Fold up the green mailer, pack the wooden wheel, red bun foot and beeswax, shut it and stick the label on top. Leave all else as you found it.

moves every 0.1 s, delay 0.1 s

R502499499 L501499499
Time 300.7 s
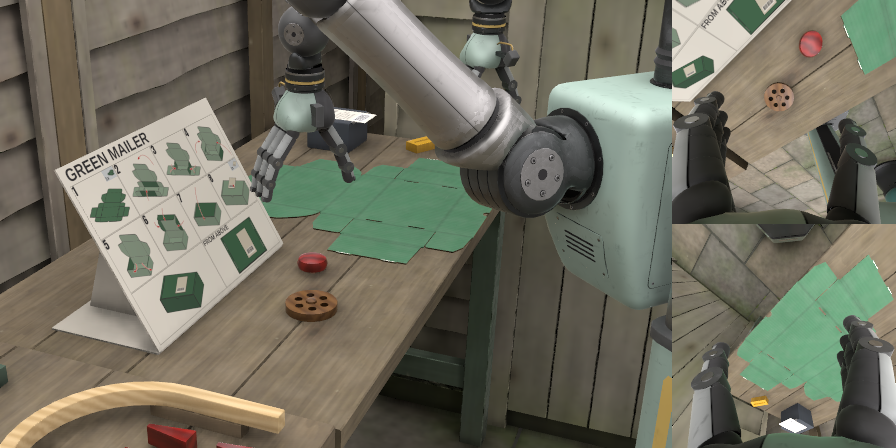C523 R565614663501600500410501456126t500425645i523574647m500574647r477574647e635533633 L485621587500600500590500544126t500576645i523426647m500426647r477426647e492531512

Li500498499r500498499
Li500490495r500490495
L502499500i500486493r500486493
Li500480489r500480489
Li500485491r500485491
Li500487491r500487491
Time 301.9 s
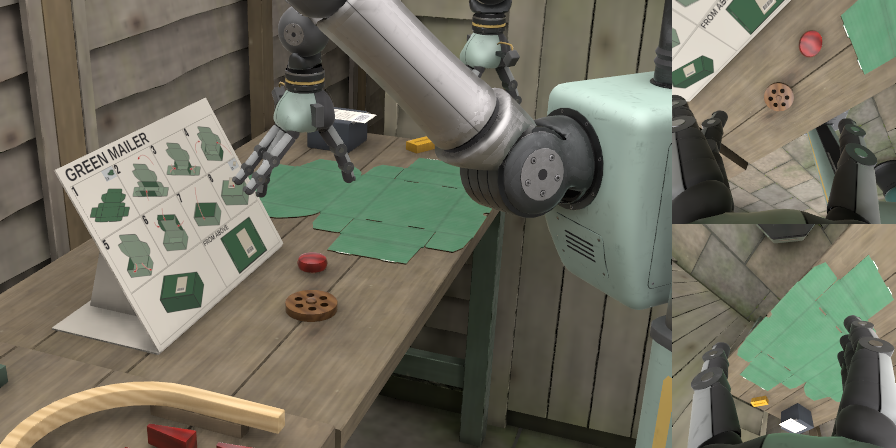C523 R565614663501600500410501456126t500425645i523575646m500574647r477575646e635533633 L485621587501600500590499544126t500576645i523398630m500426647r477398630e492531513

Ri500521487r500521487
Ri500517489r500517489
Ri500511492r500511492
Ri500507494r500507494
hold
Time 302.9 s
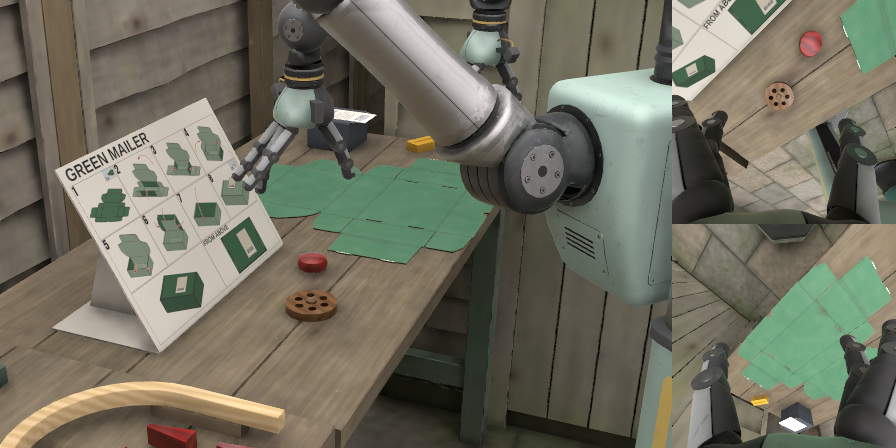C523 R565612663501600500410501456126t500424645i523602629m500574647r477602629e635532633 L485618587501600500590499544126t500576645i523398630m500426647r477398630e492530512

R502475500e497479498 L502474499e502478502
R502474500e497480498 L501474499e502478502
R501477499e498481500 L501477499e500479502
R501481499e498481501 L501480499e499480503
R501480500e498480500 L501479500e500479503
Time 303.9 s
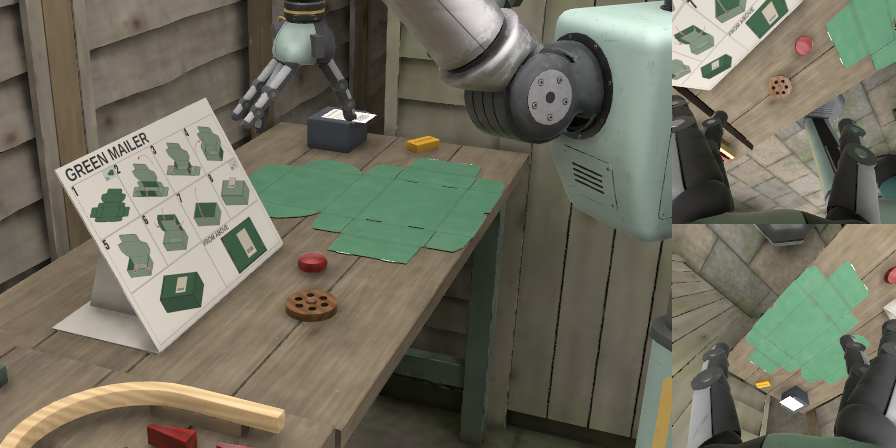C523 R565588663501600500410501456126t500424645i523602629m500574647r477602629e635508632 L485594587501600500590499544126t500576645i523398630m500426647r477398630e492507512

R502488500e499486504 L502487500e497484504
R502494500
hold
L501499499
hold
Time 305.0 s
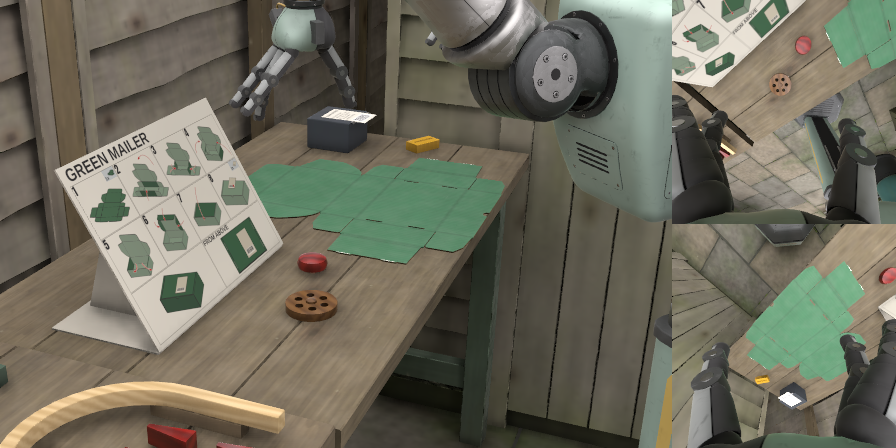C523 R563583663501600500411501454126t500424645i523602629m500574647r477602629e635502636 L485590586501600501589499546126t500576645i523398630m500426647r477398630e494500512

B521454543
B524448550
B526445555
B527443557
B526444556
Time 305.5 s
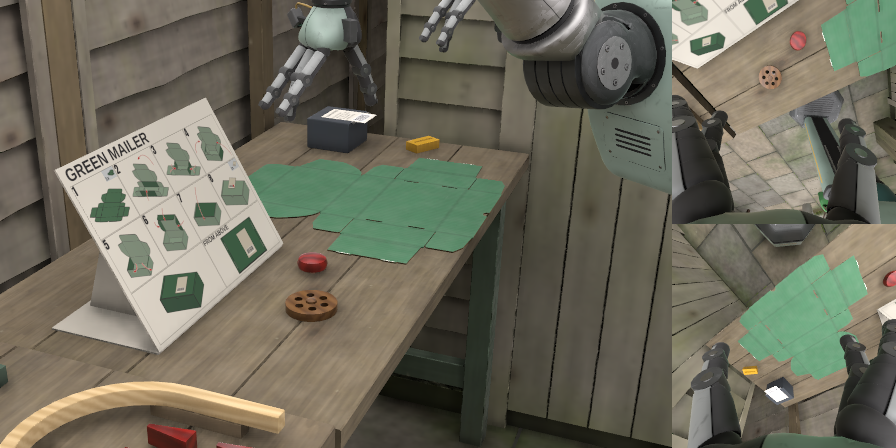C523 R560584677501600500420500440126t500424645i523602629m500574647r477602629e634502661 L496590587500600500580500560126t500576645i523398630m500426647r477398630e516500515

B525446554
B523451548
B520457541
B515466533
B510477523
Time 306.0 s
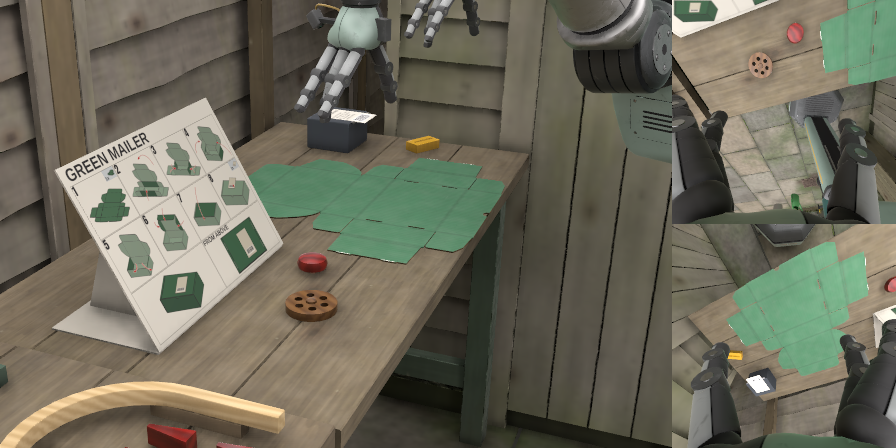C523 R551584689501600500433500425126t500424645i523602629m500574647r477602629e627502687 L506590588500600500567500574126t500576645i523398630m500426647r477398630e540501521

B505488512
hold
hold
hold
hold
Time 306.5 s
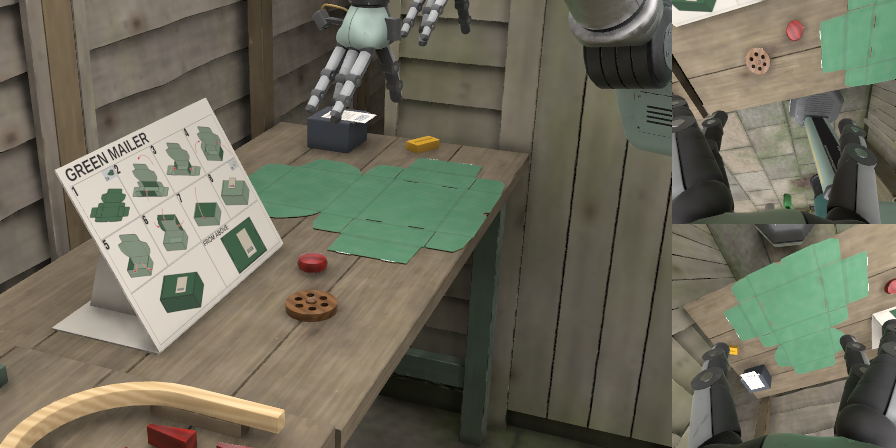C523 R549583691501600500437501423126t500424645i523602629m500574647r477602629e625502693 L508590588500600501563499577126t500576645i523398630m500426647r477398630e545501523

hold
hold
hold
hold
hold
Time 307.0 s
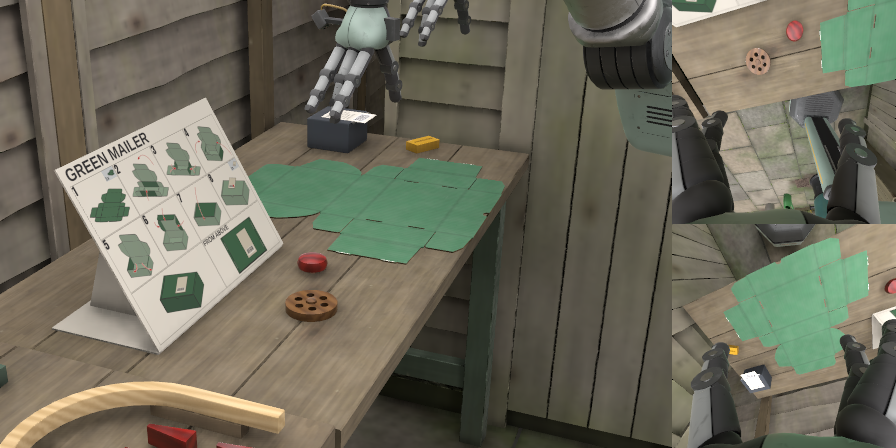C523 R549584691501600500437501423126t500424645i523602629m500574647r477602629e625502693 L508590589500600500564500577126t500576645i523398630m500426647r477398630e545500523

hold
hold
L501499500500498500500
L500499497501496500500
L499499494502493500500
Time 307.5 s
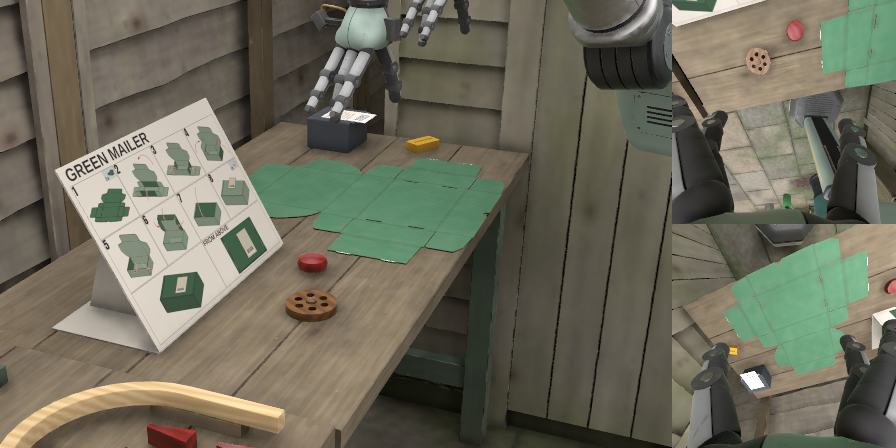C523 R549583691501600500437501423126t500424645i523602629m500574647r477602629e625502693 L507590588500600501563499578126t500576645i523398630m500426647r477398630e545501523

L498499491502491500500e502503492
L498500489502488500500e504503490
L498501488503485500500e504506487
L497502486504482500500e504508484
L496503485504480499500e503510482
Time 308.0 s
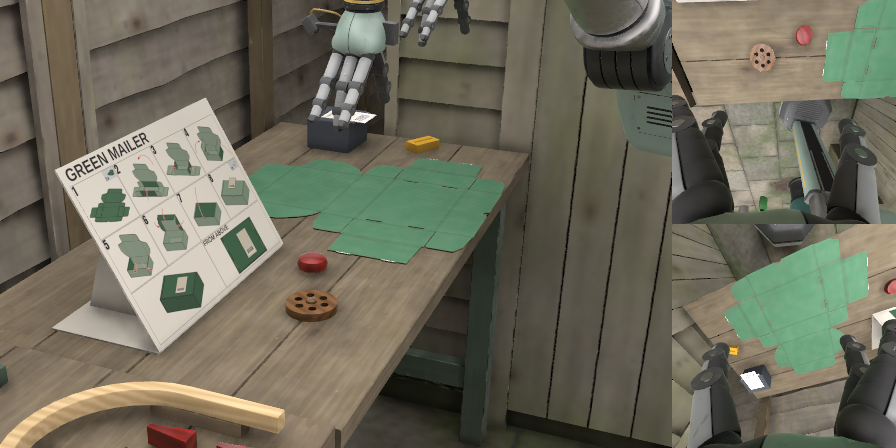C523 R549584691501600500437501423126t500424645i523602629m500574647r477602629e625502693 L506590583500600505546495589126t500576645i523398630m500426647r477398630e547503517

L497505484505478498500e503513481
L498507484506477497500e504516479
L499509485506475496500e503518479
L501512487506473495500e502521479
L502514489507472493500e501525479
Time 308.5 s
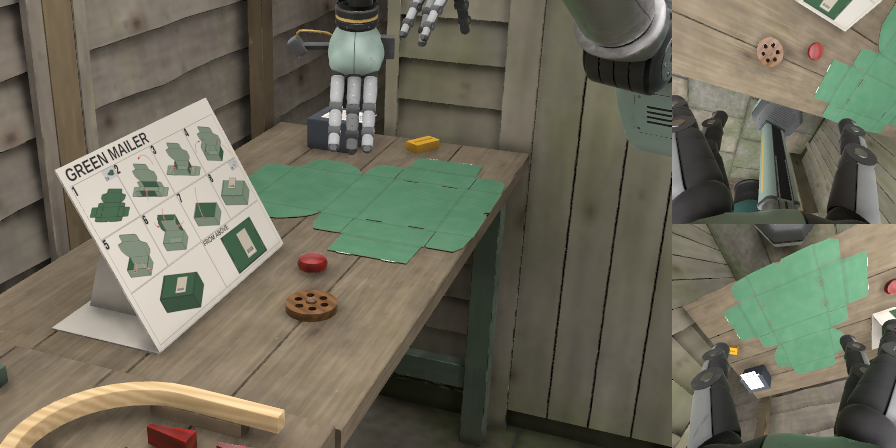C523 R549583691501600500437501423126t500424645i523602629m500574647r477602629e625502693 L503594575501599516504484599126t500576645i523398630m500426647r477398630e550512504

L503516492507472492500e500527480
L505518496507472490500e499529482
L507521501507471488500
L508522506506472487500
L510523511506472486500e493536489
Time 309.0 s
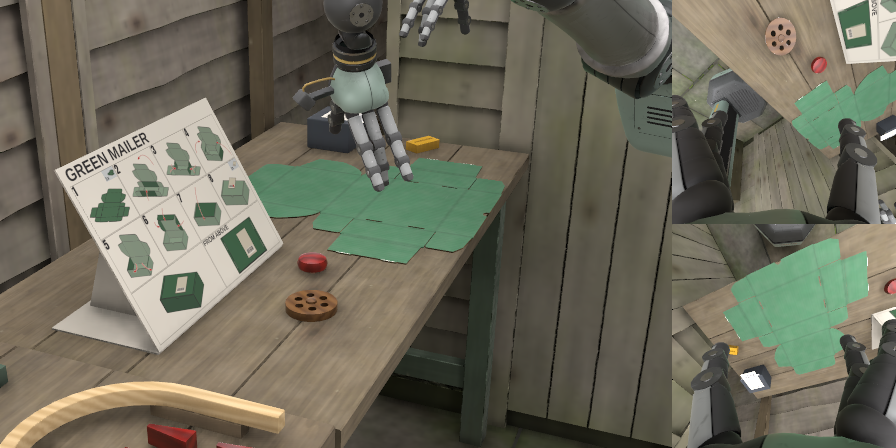C523 R549584691501600500437501423126t500424645i523602629m500574647r477602629e625502693 L505604572506595531449476583126t500576645i523398630m500426647r477398630e550527493

L512523516506473485500e491540491
L514522521505475483500e487539497
L516521527503476482500e483539502
L518520532502477481500e481538507
L520517535501479481500e480535511
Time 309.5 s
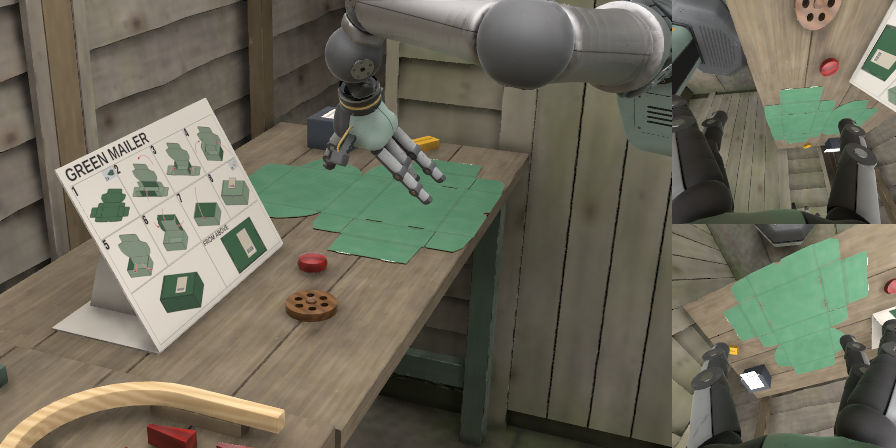C523 R549583691501600500437501423126t500424645i523602629m500574647r477602629e625502693 L511617582515588545411492545126t500576645i523398630m500426647r477398630e545547489

L522514537499481481500e479530515
L524513538497482482500e477528519
Re497501498 L526511538496483482500e477523523
L525508538494484484500e476518526
L527506538492484484500e474513530
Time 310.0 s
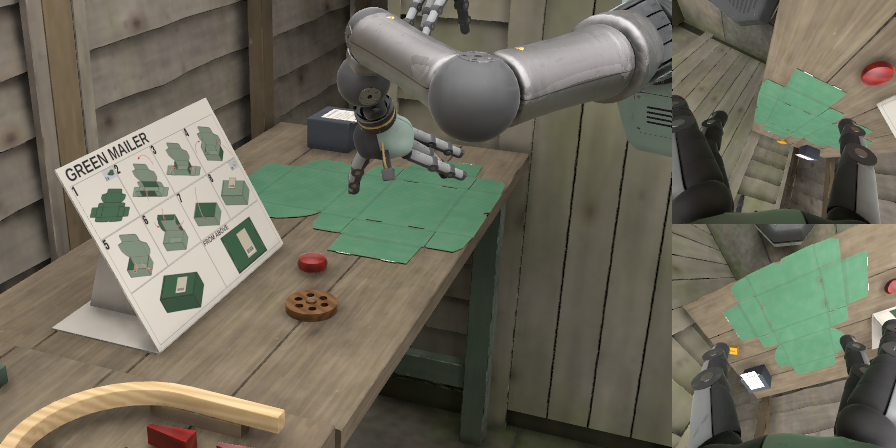C523 R549583691501600500437501423126t500424645i523602629m500574647r477602629e625502693 L523625602528582550404526511126t500576645i523398630m500426647r477398630e534563498

L527506534490486486500e476507532
L526505530489487488500e477500533
L524504525488487490500e479497533
L522503521487487492500e482493533
L519504517487487495500e484488532
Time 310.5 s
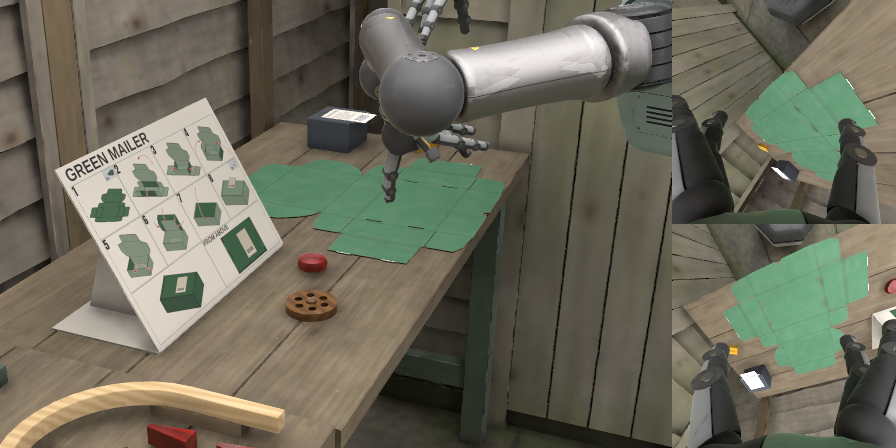C523 R549583691501600500437501423126t500424645i523602629m500574647r477602629e625502693 L537629620536583543415548478126t500576645i523398630m500426647r477398630e521566515

L516504513487487497500e487484531
L513503510487486498500e489481530
L509503507487486500500e490479529
L506504503487486502500e492478527
L503503501488486503500e495476526
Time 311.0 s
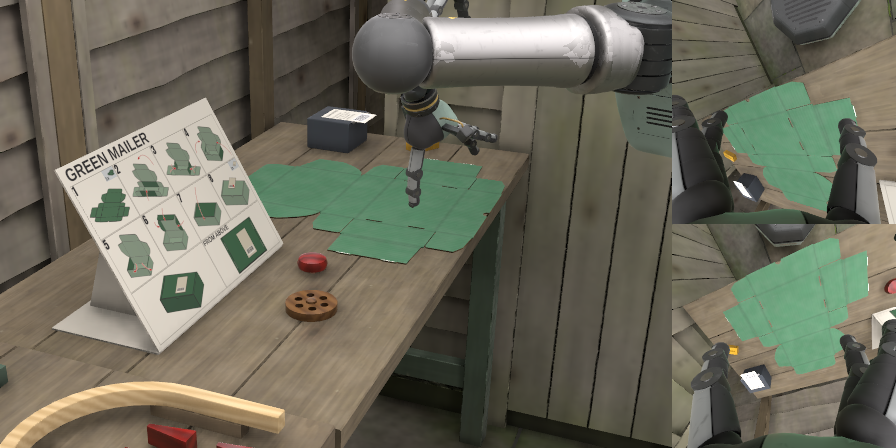C523 R549583691501600500437501423126t500424645i523602629m500574647r477602629e625502693 L544631627531590530428543446126t500576645i523398630m500426647r477398630e514557532

L500503499489486504500e497476524
L497502497490487504500e499476521
L495501496491487505500e501476520
L493500496492488506500e501479517
L493499495493489506500e502481515
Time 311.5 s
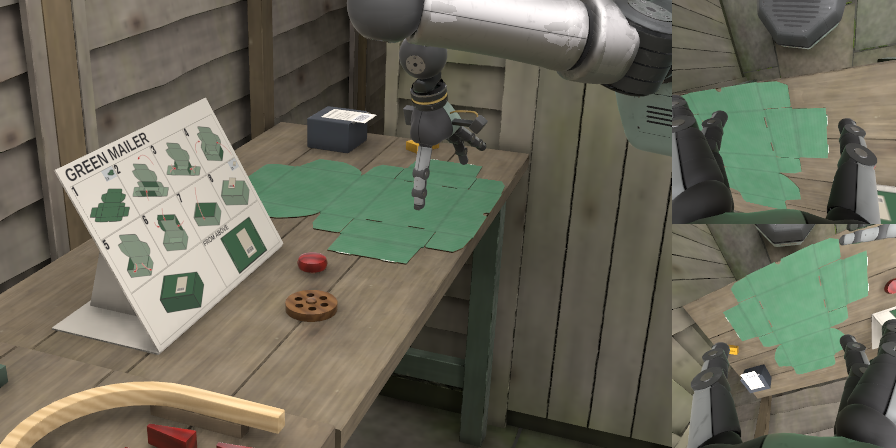C523 R549584691501600500437501423126t500424645i523602629m500574647r477602629e625502693 L543634626519597518443525422126t500576645i523398630m500426647r477398630e513543544

L493499494494490505500e503482512
L494499495496491505500e503484509
L494498496497492504500e503488508
L495498496497493504500e503489508
L496499497497495503500e502491507
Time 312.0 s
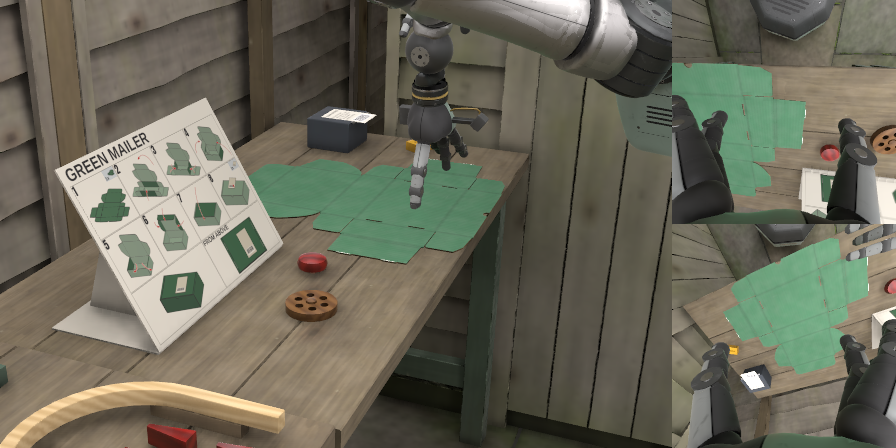C523 R549583691501600500437501423126t500424645i523602629m500574647r477602629e625502693 L538633623507599510457513410126t500576645i523398630m500426647r477398630e515534549

L498499498498497502500e501495505
hold
hold
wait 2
L502499500
L503498500
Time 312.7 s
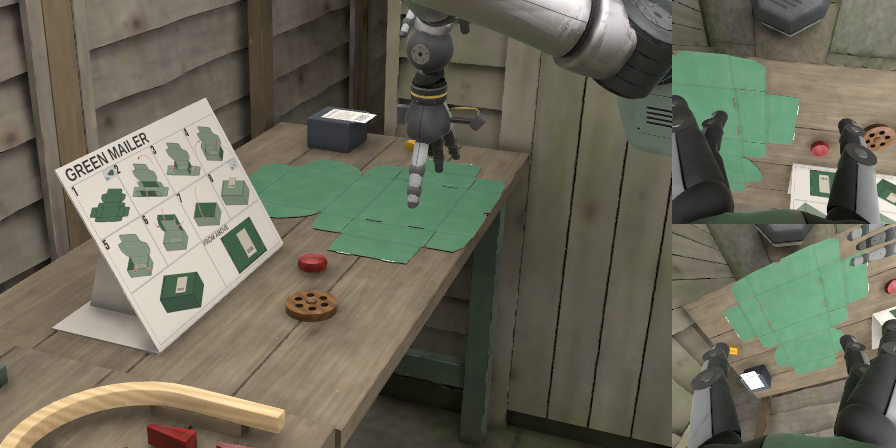C523 R549583691501600500437501423126t500424645i523602629m500574647r477602629e625502693 L536633622504600508462509408126t500576645i523398630m500426647r477398630e515532551

hold
hold
hold
R508512506500499500500t500503500m500498500 L503504503t500497500m500503500
R513524511499497501500t500506500m500494500 L506508506t500494500m500506500
R515529514499497501500t500509500m500491500 L507509508t500491500m500509500
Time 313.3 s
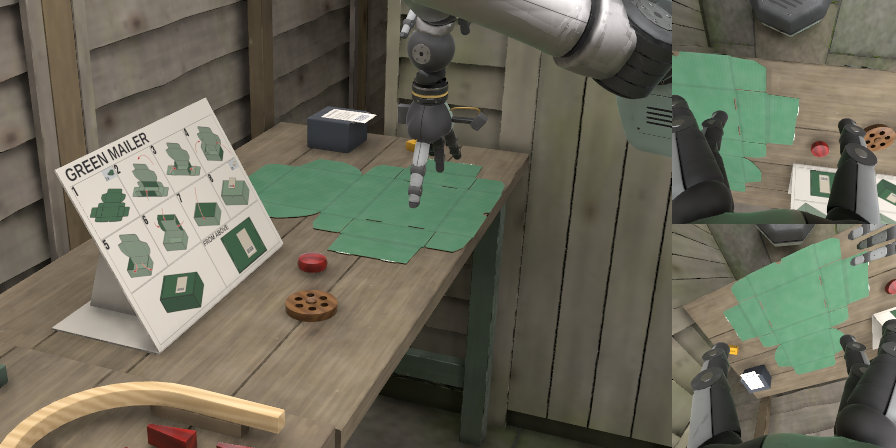C523 R550585692501600500437501422126t500425645i523602629m500573647r477602629e626503695 L537634622504600508462509408126t500575645i523398630m500427647r477398630e515532552

R516529515499497501500t500510500m500490500 L506509508t500490500m500510500
R516529513499497501500t500510500m500490500 L505510506t500490500m500511500
R515527512499497501500t500508500m500489500 L505509505t500492500m500511500
R515528512499497501500t500506499m500489499e507511516 L506509505t500494500m500511500
R514528512499497501500t500506499m500489499 L506509506t500494500m500511500
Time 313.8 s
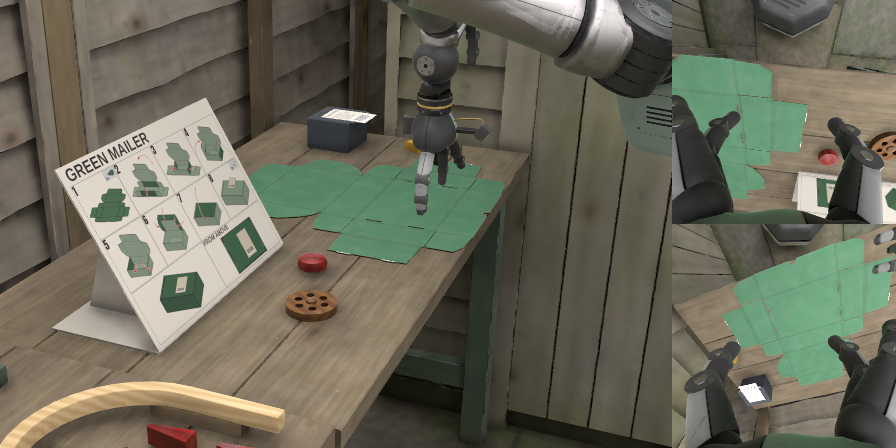C523 R557602699499600498442498419101t500439646i523602629m500558647r477602629e632510707 L539640626504600508462508408101t500561646i523398630m500442647r477398630e514535558

R515529512500497501500t500506500m500490500 L505510506t500494499m500511498
R514529512500497501500t500507500m500489496 L504511505t500493499m500511494
R514529512499497500500t500508500m500489491e505522518 L504511504t500492499m500511490
R514528511499497500500t500509500m500489487e506524518 L504510504t500491500m500511487
R513529511499497501500t500509497m500491488 L505510504t500491497m500504493e500504511
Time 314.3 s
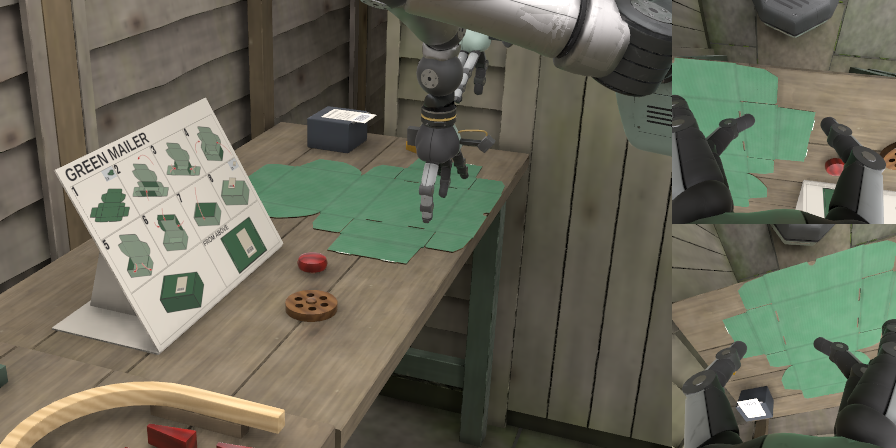C523 R565618706499600497447496415075t500447645i523602629m500540643r477602629e636518716 L542646629504600508462508408074t500553645i523398630m500461641r477398630e513538564

R513529511499497501500t500509494m500496493e506523515 L505511504t500491494m500504494
R514529510500496501500t500509491m500497497e506527516 L504510504t500491491m500503497
R513529510500496501500t500509489m500499499 L504511504t500490488m500503497
R513530510499497500500t500509489 L504511504t500491490m500499500
R512530510499497500500t500503495e506526512 L503511503t500492498i500501501m500507497r500501501
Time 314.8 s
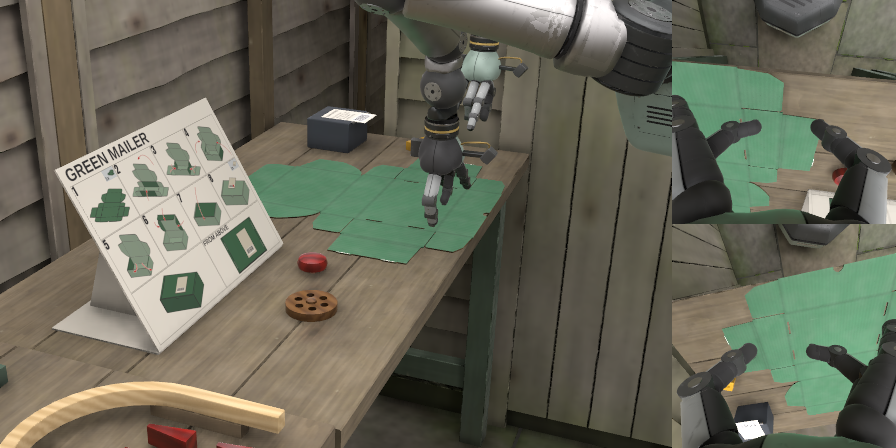C523 R571635712497600495453494412052t500462637i523602629m500531631r477602629e641531725 L544652632504600508462508408052t500538637i523398630m500469631r477398630e513541569

R512529511499497501500t500501496e508527512 L503511503t500503502i500500499m500501499r500500499
R513530510499497501500t500501498e507523509 L504511504t500502499
R513530510500497501500t500500502m500497499e507525508 L504511504t500499497m500500501
R513530510500497501500t500504502i500498502m500490497r500498502e508526508 L504511503t500493498i500499500m500511496r500499500
R512529510499497501500t500501500i500501500m500501500r500501500 L503510503t500501500i500496497m500499501r500496497
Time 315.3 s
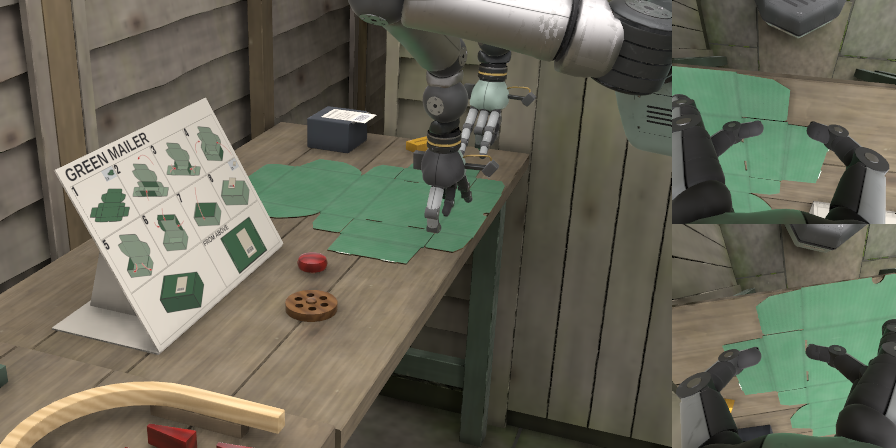C523 R578652718497600493458492409046t500466629i523602629m500530631r477602629e646544731 L545659634504600508462508408045t500534631i523401632m500471630r477401632e513545574

R511527509499497500500t500501498m500503501 L503510503t500500499
R508517505 L502506501m500493502
L501501500
Lt500500499
hold
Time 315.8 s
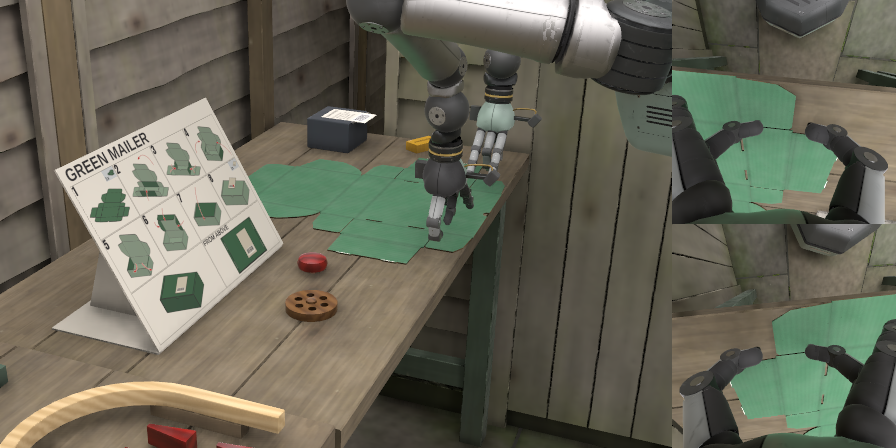C523 R582663722497600491462491408044t500468629i523603629m500530631r477603629e648551733 L546663636504600508462508408044t500532630i523398630m500470631r477398630e513548577

hold
hold
L500500499
R500498499 L499500498
hold
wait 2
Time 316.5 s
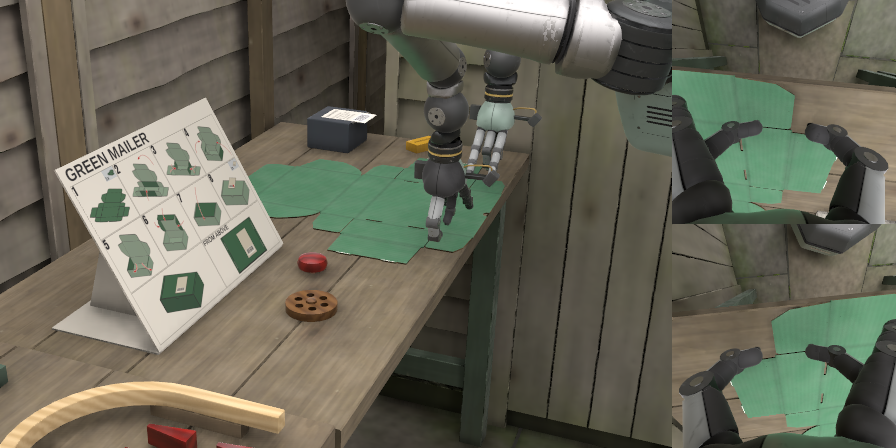C523 R582663722497600492462491408045t500468629i523603629m500530631r477603629e648551732 L546663635504600508462509408045t500532629i523398629m500469631r477398629e513548576

R500513497 L503514503
R500526495 L504527507
R500523495 L503524506e499525507
R499511496 L502512503e499520501
R499503494 L503504503e500510503
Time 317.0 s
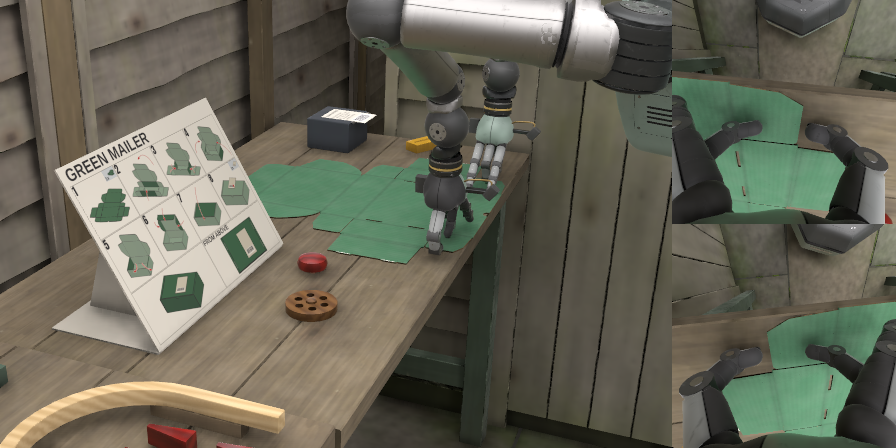C523 R582671720497600491462491408045t500468629i523603629m500530631r477603629e646556732 L547671637504600507462508408045t500532629i523398629m500469630r477398629e513556580

R498501491 L504503506
R497501493 L504502507501500500500
R498500495 L503502506t500500502
R499499496t500501501 L503501504m500499501
R499498496501500500500 L502499503500500500500t500498502
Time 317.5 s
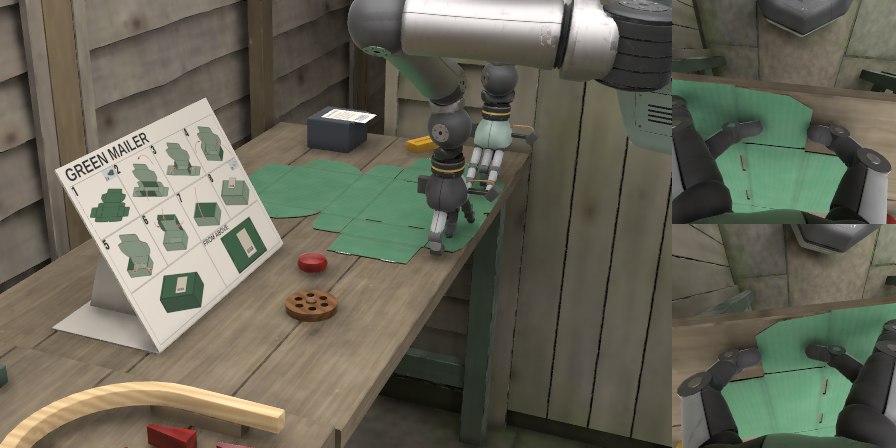C523 R581671718497600492461492408046t500466628i523603629m500530631r477603629e644556732 L548672639503600507462507408046t500534628i523398629m500470630r477398629e513558582

R498495496507501498500t500503501 L502497503494502502500t500497501m500503499
R498493496513504495500t500504500 L503495503488504505500t500495500i500503503m500506498r500503503
R497490496514506493500t500505499 L504490503486505507500i500505504r500505504
R497486494513507493500t500506499 L505486504487506507500t500494498i500506505m500504499r500506505e523486544
R495483492512508494500t500507498 L506485506488507506500t500496498i500499498m500496501r500499499e526482543
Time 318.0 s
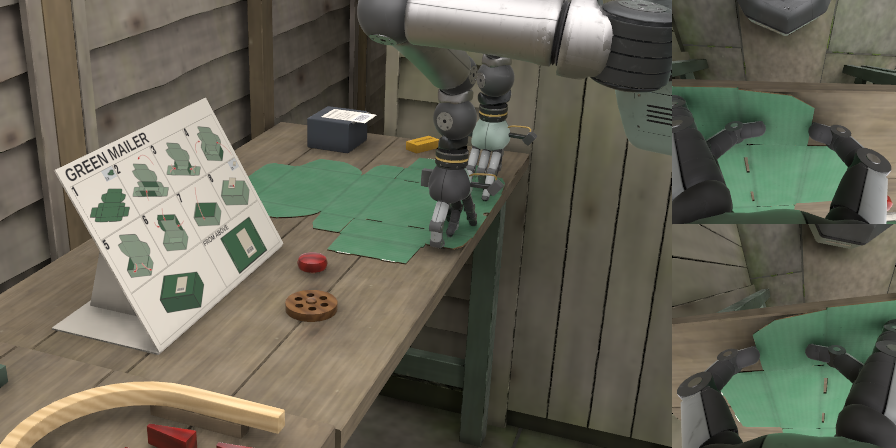C523 R580669717504600507457508410048t500464631i523603629m500530631r477603629e636554728 L548669640496600492458491410044t500536630i523398630m500474629r477398630e518555595

R494482489510509495500 L507484508490508505500t500495498i500497497m500495502r500497497
R493483488505509497500t500508497 L508484510494509504500t500494498
R493486489501508500500t500509496 L507485509499508501500t500492497i500498499
R499492500496505503500 L501491498504505497500t500491497r500499500
R505499513491502506500t500509496e529499516 L495499485509502494500t500490497e476502462
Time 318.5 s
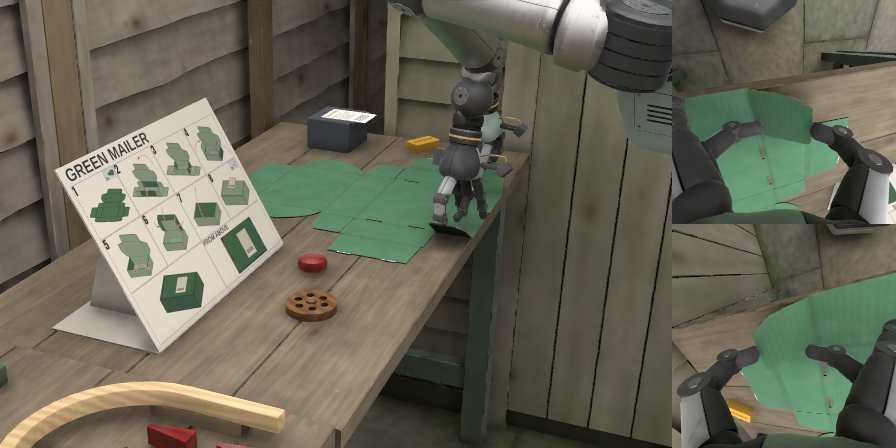C523 R578661714514597520445524420048t500465630i523603629m500530631r477603629e625550722 L551661643487597480448476418050t500537630i523397628m500470631r477397629e527547609

R507510519484501511500e547507524 L492510479516502489500i500501501e465513437
R507517517479502516500t500499501 L495518480522502485500t500500501
R505518510477503518500t500496502 L499519488524502483500t500503501
R501514500478502517500 L502515498523502485500
R495507487489503509500t500497501 L506507513512502492500
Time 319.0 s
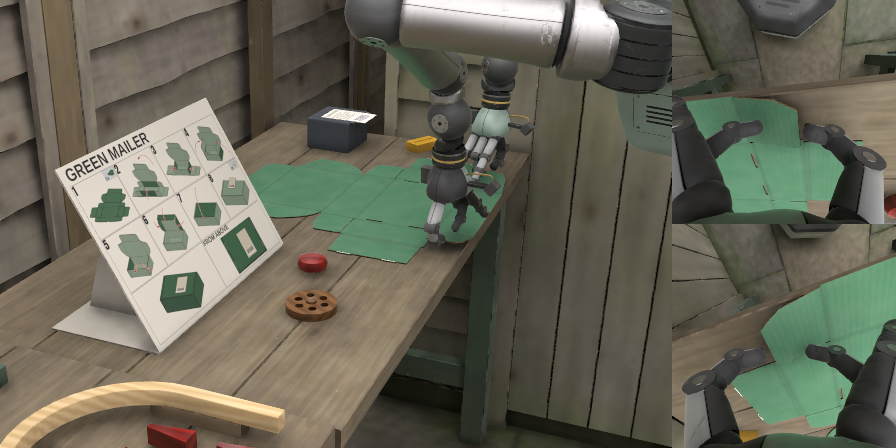C523 R580667721492599488440486421041t500471628i523603629m500530631r477603629e650556734 L549667636509599511443514419042t500530628i523397629m500470631r477399630e511555574

R489501477501505499500 L510501523499503501500
R487492477513508488500e452488487 L511492524486507511500r500498498e515498569
R488484481521513481500e431480476 L511484520478511518500e525501583
R487478478517517485500e439483474 L513478521483514516500e528496572
R486479474507518493500 L516479523493515508500e522496546
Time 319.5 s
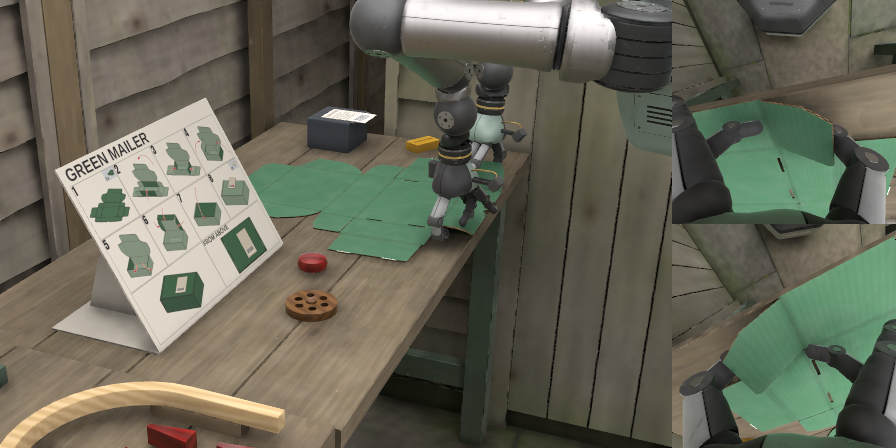C523 R575666712498600497429496429045t500468629i523603629m500530631r477603629e638555730 L553666646503600503434504425045t500532629i523397629m500470631r477399631e516559590

R485484469498517503500 L518484528502514498500e509502518
R485492468493513512500 L518493530508511489500t500499500e497508497
R487501471489507518500 L514501529513507483500e489516480
R490508475487502521500 L511507525515502480500e486524471
R493514480489500518500 L507514519513500482500
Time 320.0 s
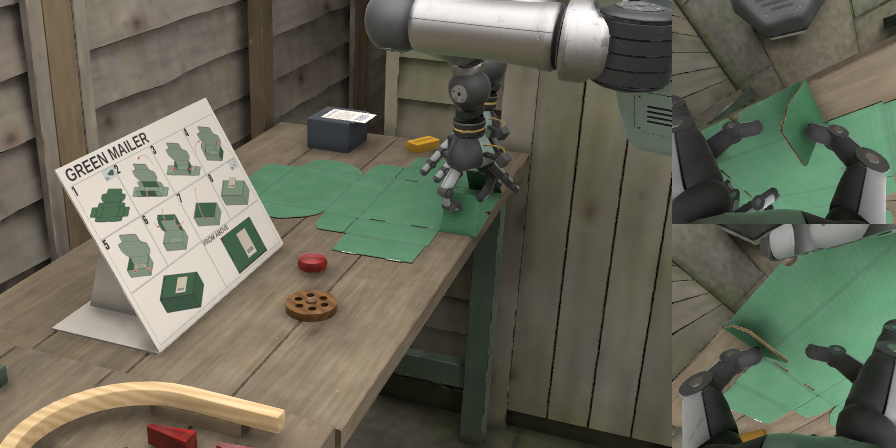C523 R566660696488599493414486451045t500467629i523603629m500530631r477603629e636557729 L562661662511599508420514442045t500533629i523397629m500470631r477399631e519561597

R496516486492500514500 L505517513510500487500
R499512492496500508500 L503513506506500493500
R500501499 L501501500502500499500
R503487507502500497500 L498488491498500503500
R507477516504500493500 L494478482496500506500
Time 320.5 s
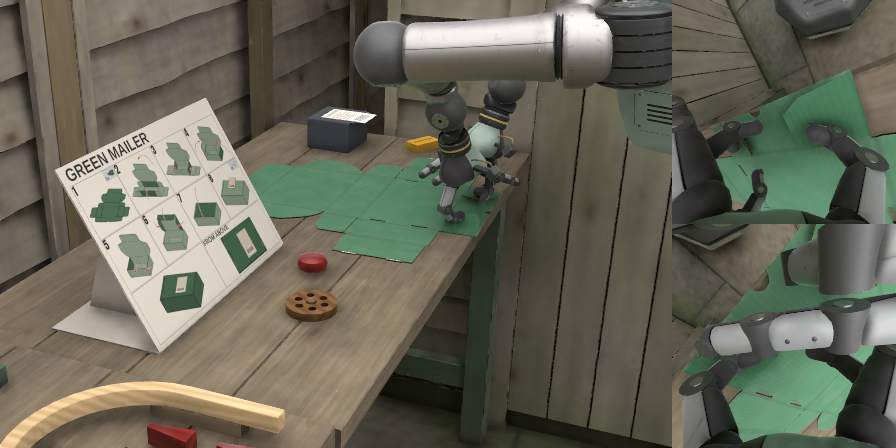C523 R564665690468593482419463454045t500468629i523603629m500530631r477603629e648565733 L565666668530593522424537446044t500532629i523397629m500470631r477399631e516571589

R509478522505500491500 L491479475494500509500
R511487525506500489500 L490486472493500510500
R511495525506500489500 L490495473493500509500e500484501
R510500522505500491500e489491496 L490500477494500508500
R506501512 L495501486496500505500
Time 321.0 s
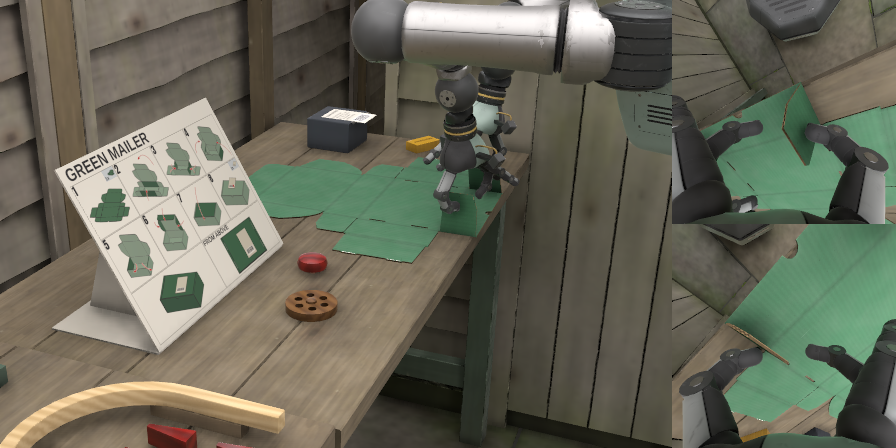C523 R569658702484598491415481451045t500468629i523603629m500530631r477603629e645557732 L560658656516598512420519443044t500532629i523397629m500470631r477399631e515561587

hold
hold
hold
hold
hold
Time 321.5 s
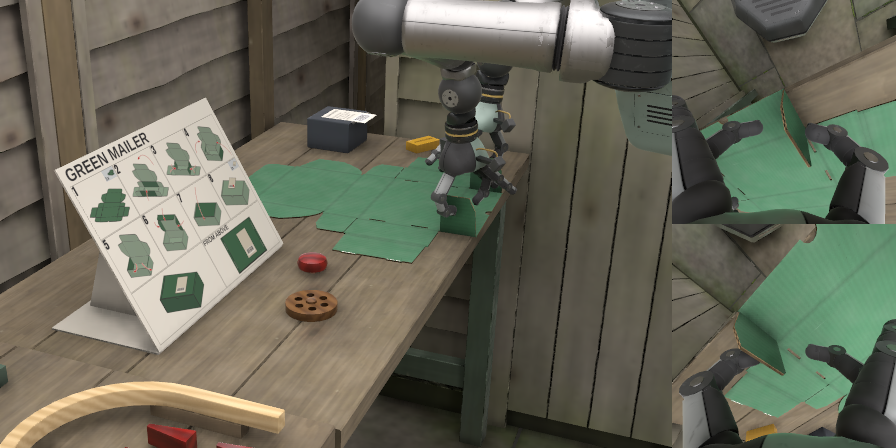C523 R570658706488599493414486451045t500468629i523603629m500530631r477603629e643555732 L558659652511599508419514442044t500532629i523397629m500470631r477399631e515559588

R499497506501485499500 L486496503499486501500
R495494512502471498500 L470493508498471502500
R484494517503466498500 L459493511498468502500
R474495520503467498500e466490484 L454496510498472502500
R467496525502472499500e460492479 L451498506499479501500
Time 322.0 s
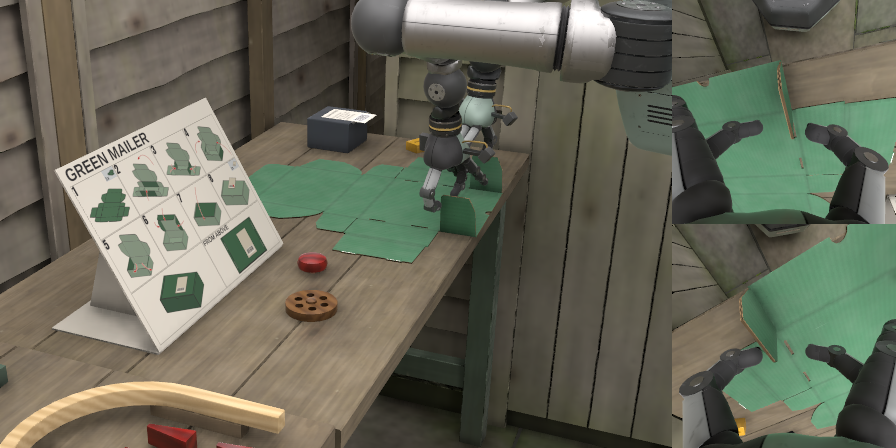C523 R567657711492599492436489424045t500468629i523603629m500530631r477603629e639552729 L547657656506599508442511419044t500532629i523397629m500470631r477399631e515559586

R464498532501479499500 L451499498500485501500
R476502540501488500500 L457503483500492501500
R490506546 L464507470
R504510549e492520497 L473510461e494502464
R514515548 L480514456500500500500e494504462
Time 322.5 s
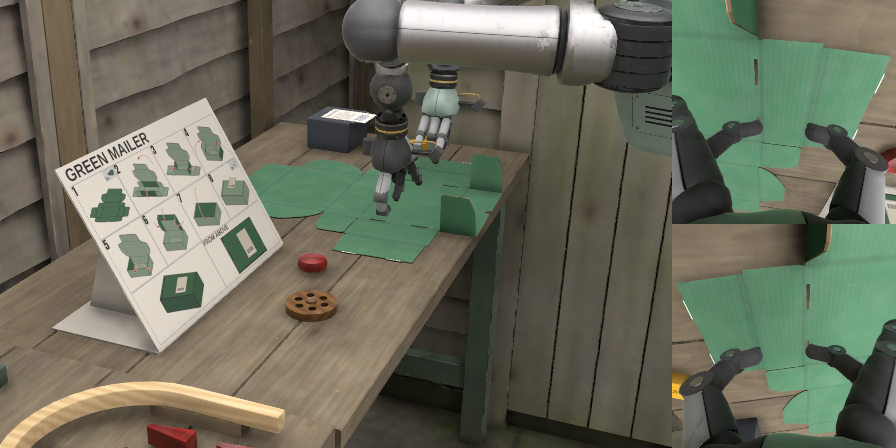C523 R553657731497600491464491407045t500468629i523603629m500530631r477603629e622553721 L522659651503600508464509407044t500532629i523397629m500470631r477399631e512560576

R519517547e497525500 L483516455e495506460
R518515543501500500500e493526496 L485515458e498506465
R513510526 L491510473
R505503508
hold
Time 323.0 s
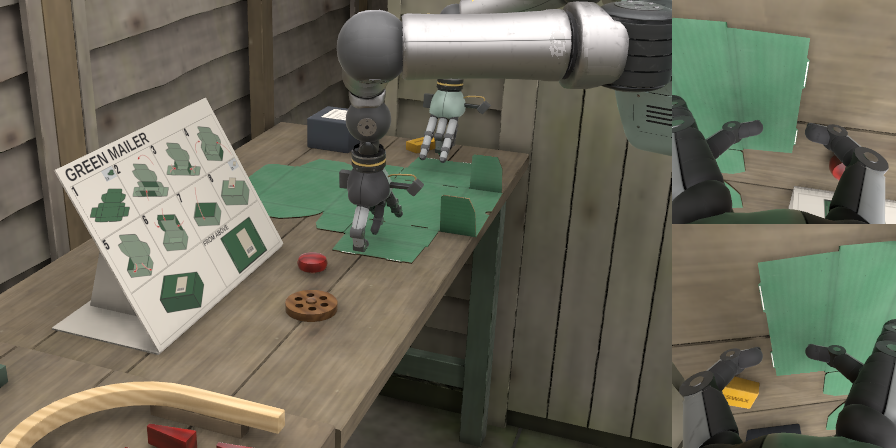C523 R560665753497600491464491407045t500468629i523603629m500530631r477603629e622563721 L512666630503600508464509407044t500532629i523397629m500470631r477399631e510562557

hold
hold
hold
R502499498
hold
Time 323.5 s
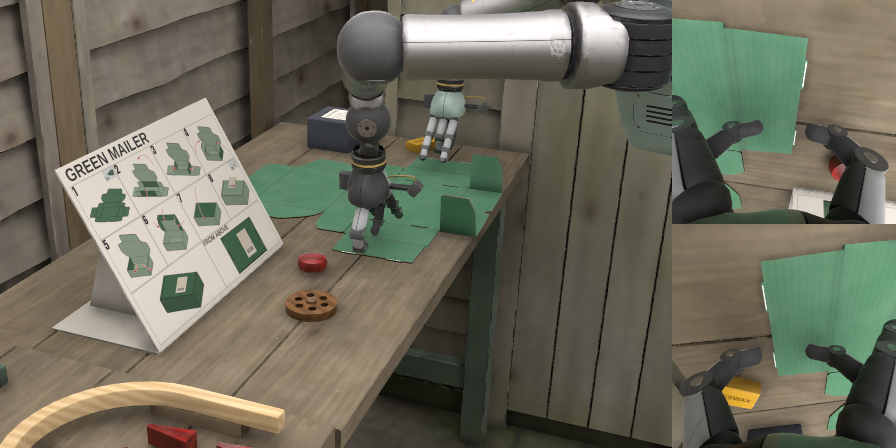C523 R560665754497600492464491407045t500468629i523603629m500530631r477603629e622563721 L512666630503600508464509407044t500532629i523397629m500470631r477399631e510562557

hold
hold
R500508497 L500508501
R499516496 L499516503
R499515496 L500515503
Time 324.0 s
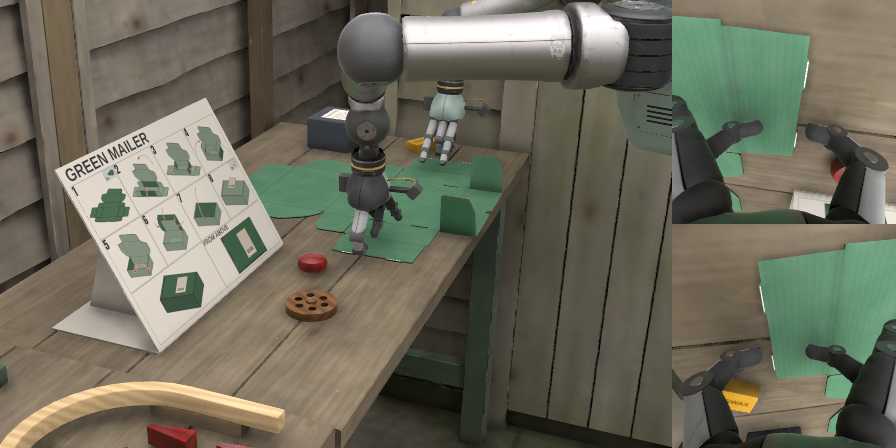C523 R560668753497600492464491407045t500468629i523603629m500530631r477603629e621564721 L512669630503600508464509407044t500532629i523397629m500470631r477399631e510563558

R499509496 L501509503
R500503494 L503503505
R499501491 L504502507m500499500
R499501493 L504502507t500500501
R499501494 L503502506
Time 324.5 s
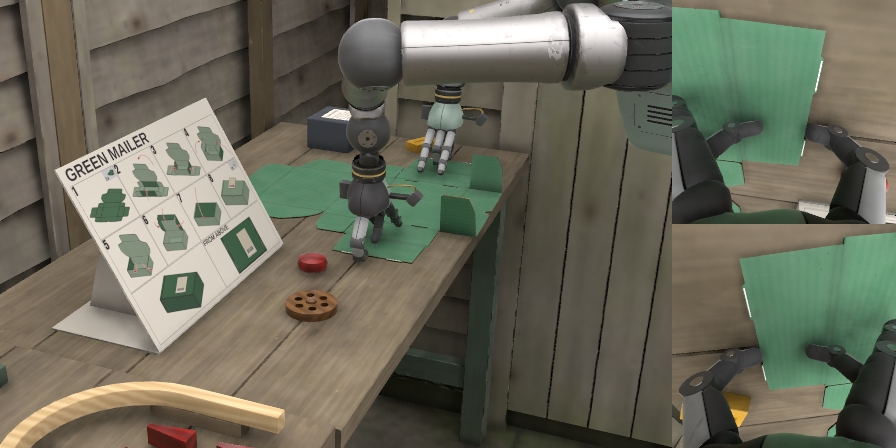C523 R558671750497600492464492407045t500468629i523603629m500530631r477603629e620567719 L513672633503600508464508407044t500532628i523397629m500470630r477399631e510565561

R499499495 L503501505t500499502
R500498495500499500500 L503499504500500500500
R500496496506499497500t500503500 L503497503495500502500
R499494495512500495500t500504500 L503495504489500505500t500495501
R499490494514500495500t500505499 L503491505486500506500e507490545
